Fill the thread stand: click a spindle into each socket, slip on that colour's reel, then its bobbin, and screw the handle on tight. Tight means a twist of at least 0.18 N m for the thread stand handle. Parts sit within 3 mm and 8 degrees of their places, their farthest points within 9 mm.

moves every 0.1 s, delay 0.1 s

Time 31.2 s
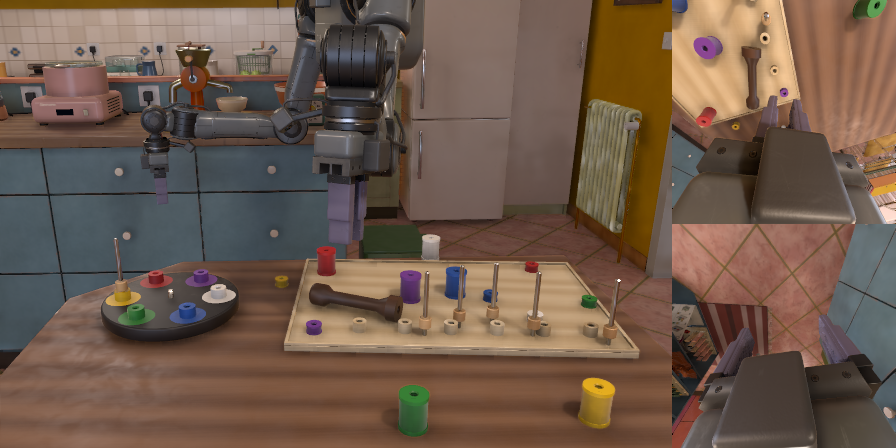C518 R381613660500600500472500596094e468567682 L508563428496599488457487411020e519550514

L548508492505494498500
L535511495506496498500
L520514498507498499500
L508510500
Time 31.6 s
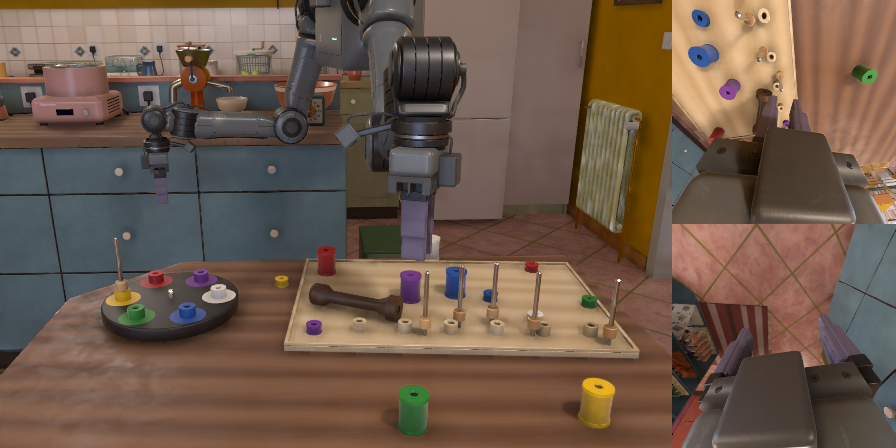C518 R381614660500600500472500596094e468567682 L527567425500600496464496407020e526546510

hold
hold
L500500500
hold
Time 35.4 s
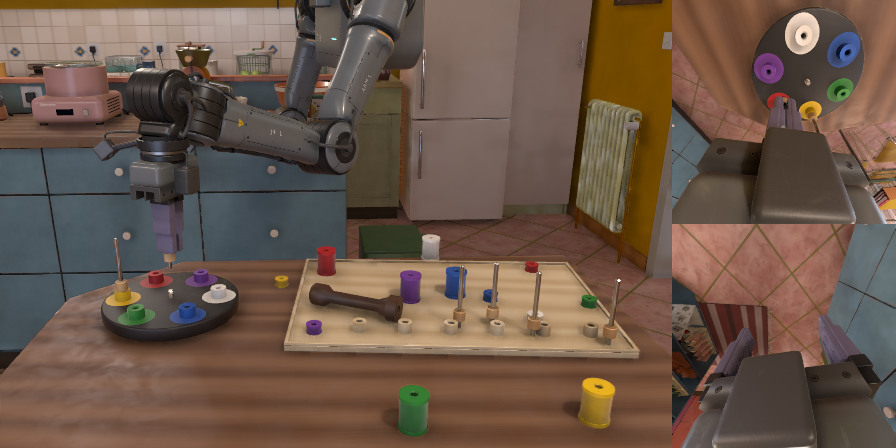C518 R381613660500600500472500596094e468567682 L438576459498600497465497407005e496552525

L488502505503500498500
L497500501
hold
hold
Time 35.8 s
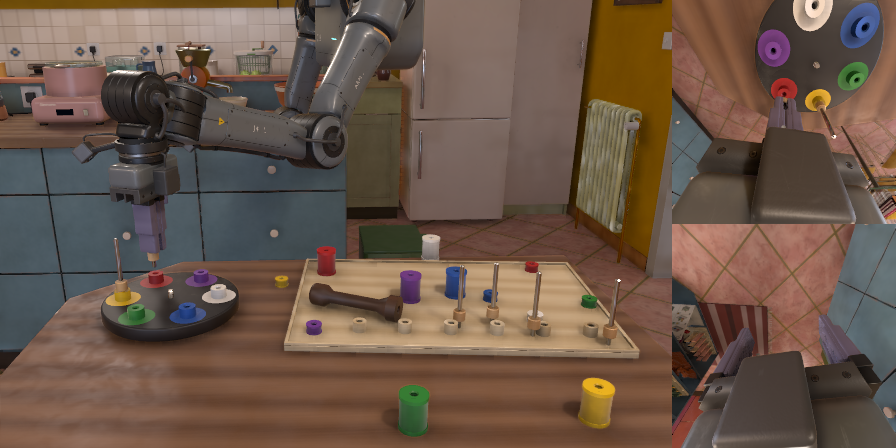C518 R381614660500600500472500596094e468567682 L434576461500600501465501406005e491549524

L501506500500501500500
L501510500
L501512500
L500511500
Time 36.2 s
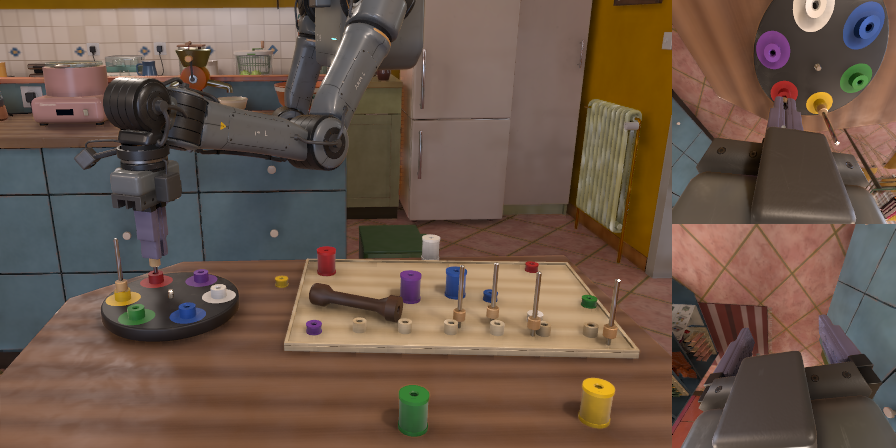C518 R381613660500600500472500596094e468567682 L434580461500600501464501407005e491550525

L501510501
L501507501
L501507501
hold
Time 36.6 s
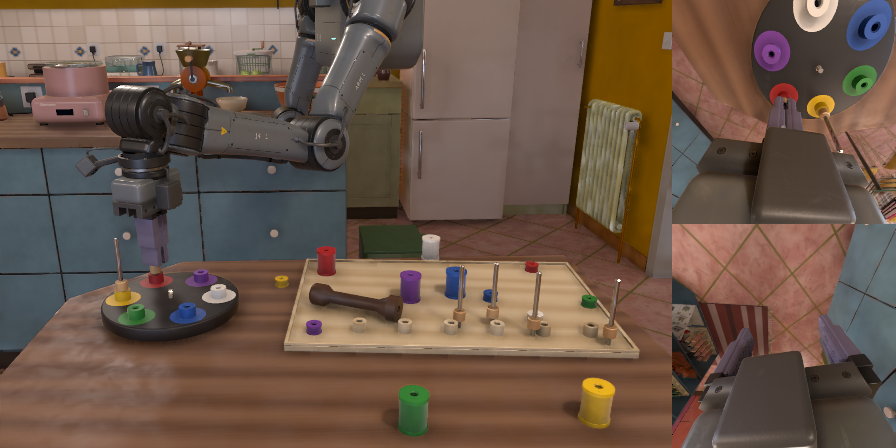C518 R381614660500600500472500596094e468566682 L434582461500600501464501407005e492550526

hold
L502512503501500499500
L503517504
L504521505
L505523506501500498500
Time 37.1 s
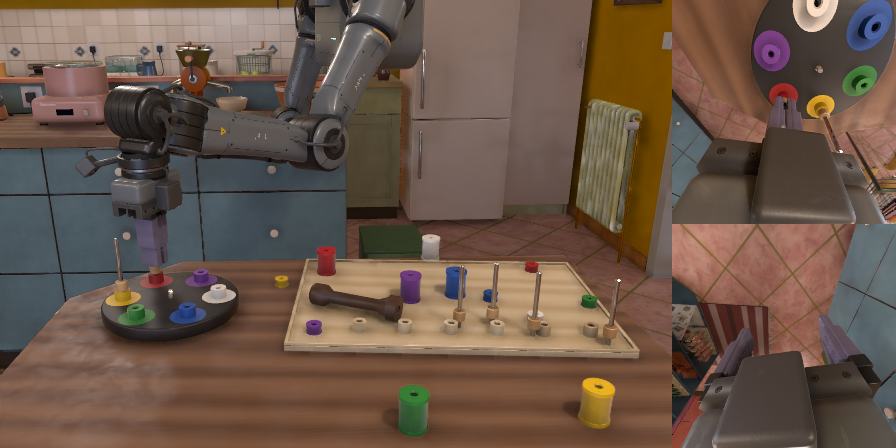C518 R380613659500600500472500596094e468566682 L434582461500600501464501407005e492550526

L505525506
L505523506
L504516504501500499500
L502508502500500500500
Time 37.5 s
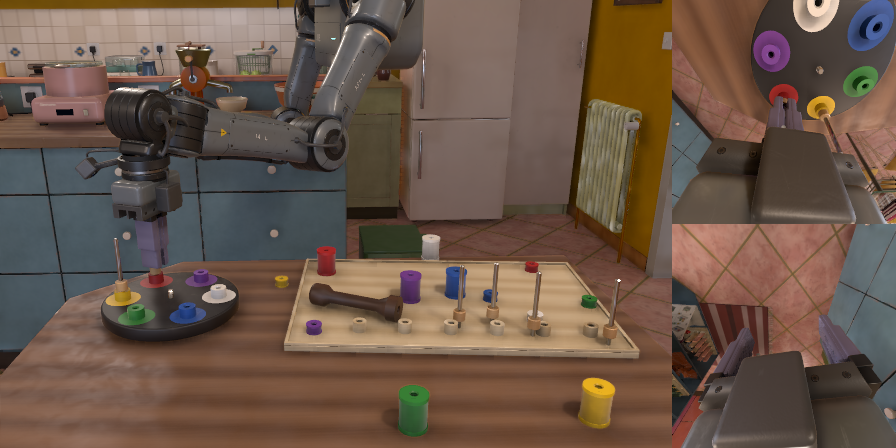C518 R380614659500600500472500596094e468567682 L434582461500600501464501407006e492550526

L500501500499500500500
L499496499
L499495499
hold
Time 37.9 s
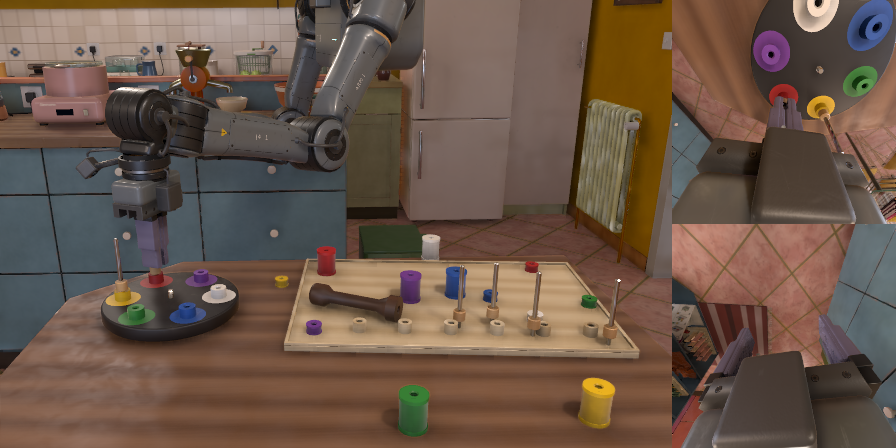C518 R381614660500600500472500596094e468567682 L434582461500600500464500407005e492550526

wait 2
L500497499500500500515
L500499500
hold
L500500500
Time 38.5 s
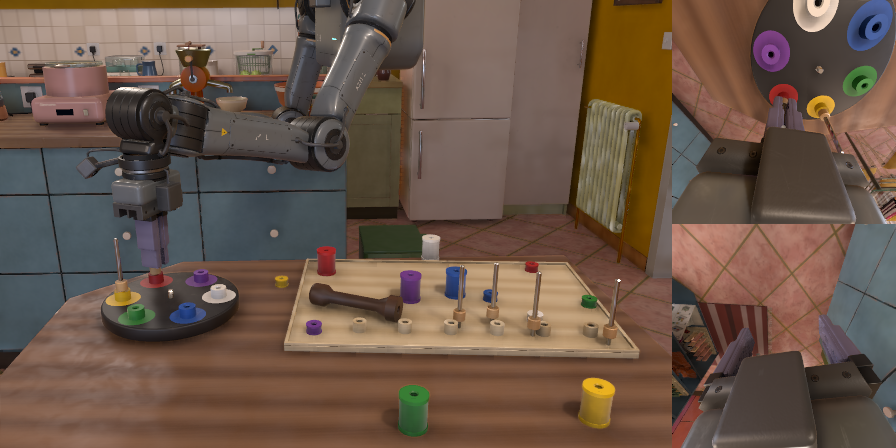C518 R381613660500600500472500596094e468567682 L434582461500600500464500407014e492550526

hold
hold
hold
hold
R500498500 L500498500
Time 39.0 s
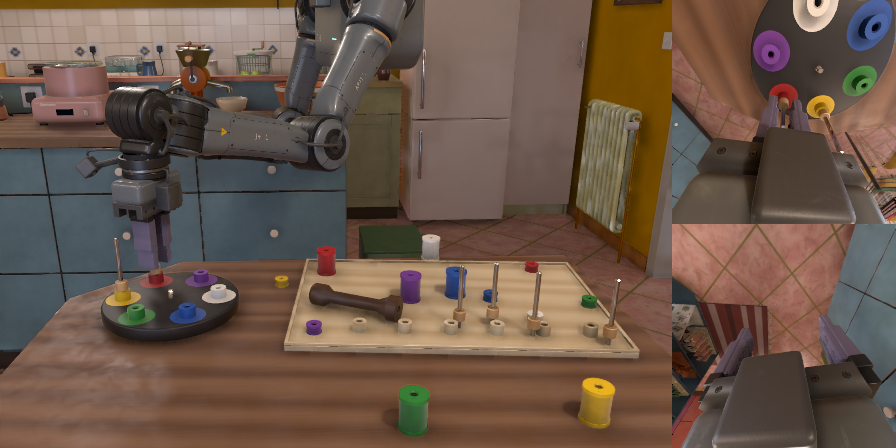C518 R381613660500600500472500596094e468567682 L434582461500600500464500407020e492550526

R500491500e500491500 L500491500e499491501
R500483500e500482500 L500483500e499482501
R499479499e500478500 L500479500e500478501
R500481500e500479500 L500481500e500479501
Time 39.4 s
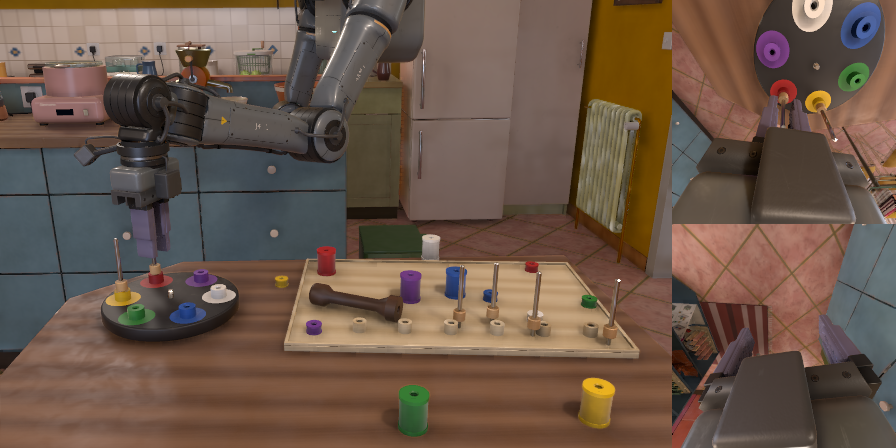C518 R381607660500600500472500596094e468560682 L434575461500600500464500407020e492544526

R500486500e500484500 L500486500e499484500
R500494500 L500494500
hold
hold
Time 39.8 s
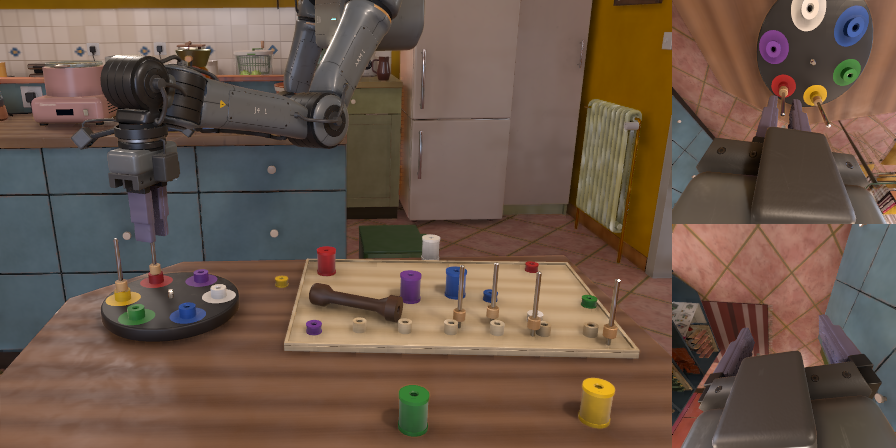C518 R381603660500600500472500596094e468556682 L434572461500600500464500407020e492540526

hold
hold
L500488500
L503477499499500501500
L518475493495500504500
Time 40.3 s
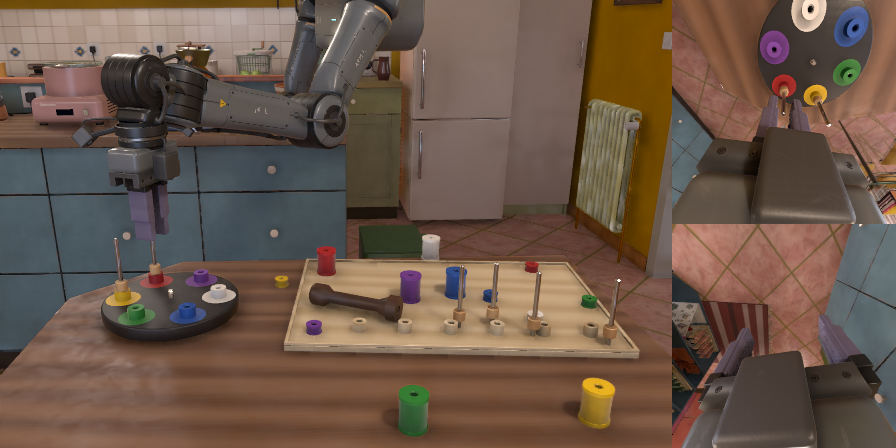C518 R381603660500600500472500596094e468556682 L434568461500600500464500407020e492539525

L535481487491499507500
L546490485490498506500
L550497484492498504500
L551500483494498502500
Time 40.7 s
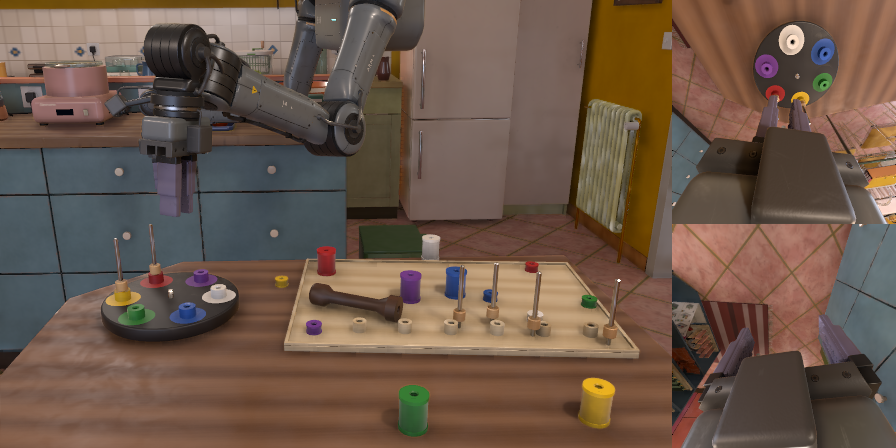C518 R381603660500600500472500596094e468556682 L450561455491599487466485407020e504546528

L552501484496498500500
L553502485498498498500
L553503485498498498500
L552502484499498498500
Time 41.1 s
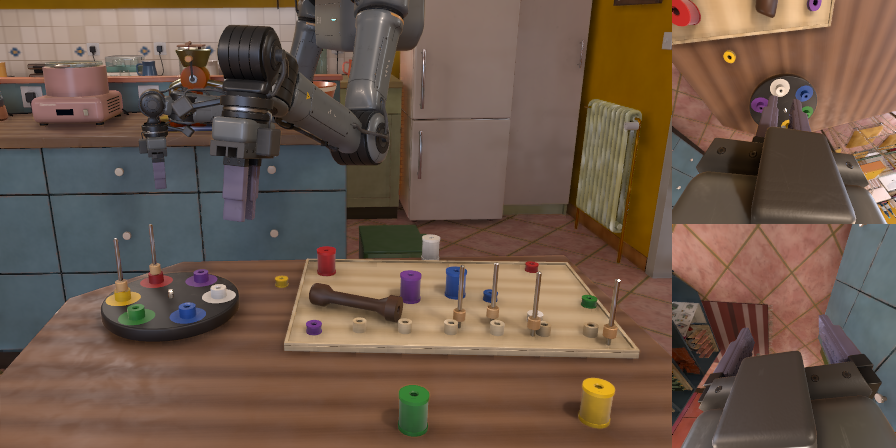C518 R381603660500600500472500596094e468556682 L470562449491598482469480407020e512549530

L552502485500498497500
L553502485500497497500
L553502485500497497500
L552502486502498498500
